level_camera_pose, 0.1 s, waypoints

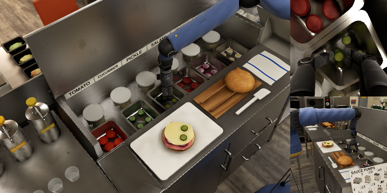R 30 1319 1112, 1 100 -1, 5 -1 -100, 26, tips 0 -25 176, 15 21 178, -15 25 178. Base. Camera 1369, -5 77 64, 100 7 0
R508830528501600499505499400026t500500500i500500500m500500500 B500500500

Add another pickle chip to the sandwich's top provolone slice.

R507822528501600499505499400023t500502499i500501500m500498500 B500499500
